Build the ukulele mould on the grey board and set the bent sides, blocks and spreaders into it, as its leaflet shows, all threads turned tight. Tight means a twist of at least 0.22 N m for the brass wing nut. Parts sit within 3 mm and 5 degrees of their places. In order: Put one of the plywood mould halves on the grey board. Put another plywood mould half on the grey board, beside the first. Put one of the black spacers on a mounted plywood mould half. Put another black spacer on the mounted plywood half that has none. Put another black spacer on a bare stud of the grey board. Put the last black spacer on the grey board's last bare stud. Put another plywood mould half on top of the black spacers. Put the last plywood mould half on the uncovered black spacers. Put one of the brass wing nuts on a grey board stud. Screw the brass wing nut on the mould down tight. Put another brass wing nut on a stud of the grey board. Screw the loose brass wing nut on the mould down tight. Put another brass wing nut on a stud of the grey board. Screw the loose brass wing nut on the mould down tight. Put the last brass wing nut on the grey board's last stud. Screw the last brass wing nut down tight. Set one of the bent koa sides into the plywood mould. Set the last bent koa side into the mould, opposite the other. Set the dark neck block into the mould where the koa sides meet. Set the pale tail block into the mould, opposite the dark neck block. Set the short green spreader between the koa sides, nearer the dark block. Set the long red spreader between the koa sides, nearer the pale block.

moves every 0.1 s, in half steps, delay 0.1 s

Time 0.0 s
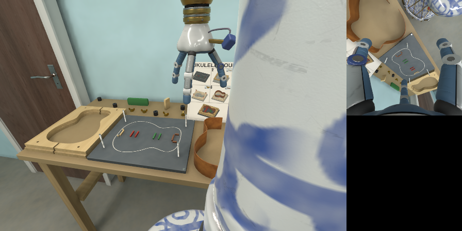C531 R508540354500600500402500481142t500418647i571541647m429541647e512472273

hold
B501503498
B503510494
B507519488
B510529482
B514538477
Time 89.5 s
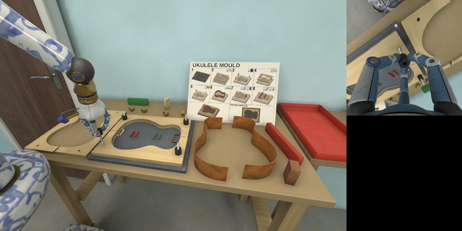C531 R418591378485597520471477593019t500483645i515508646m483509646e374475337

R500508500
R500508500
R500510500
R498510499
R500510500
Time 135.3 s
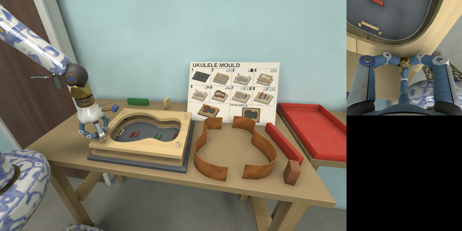C531 R418599378503600503467504406017t500482633i515508633m487508633e359480360

R503494502i501500500m499500500
R503486502500498500500t500498500i502501500m498501500
R502476501498486499500t500497500i503501499m498501499
R500468497498468499500t500496500i504502499m497501499
R498472496498438499500t500491500i509504499m491505499
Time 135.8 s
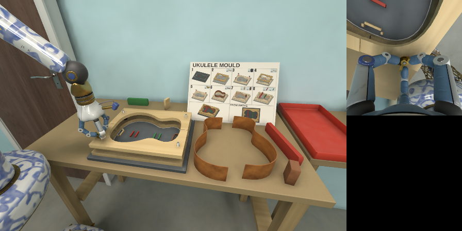C531 R418596379503600503470504405021t500480633i516510633m485509633e358479358

R498482493496412499500t500488501i513507500m487507500
R497490490496396499500t500487505i515509507m484509507
R497494490496390499500t500485512i513508513m485508513
R499496489496388499500t500484512i511507511m487507511
R497498490496388499500t500483508i515509508m484509508
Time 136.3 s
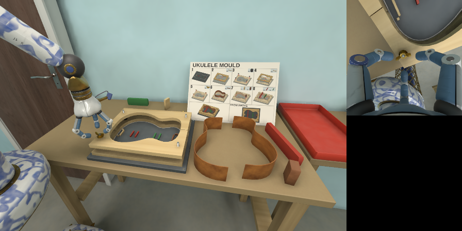C531 R418591377503600503546501411057t500464638i533519639m468518639e361475347

R497498490496388499500t500481503i516509503m484510503
R499496492497388500500
R499496492497388500500m493504500
R499498492497388500500i503502500
R497498490497386500500
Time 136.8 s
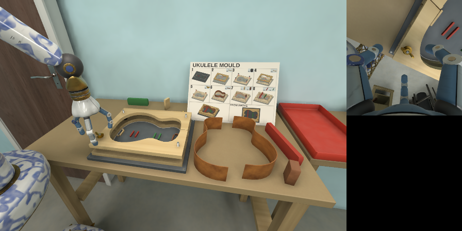C531 R417591374502600502600498492103t500440647i551529647m449530646e363474342

R497498490497386500500
R497496490498388499500
R497496490498388499500
R497498490497386500500
R497498490497386500500
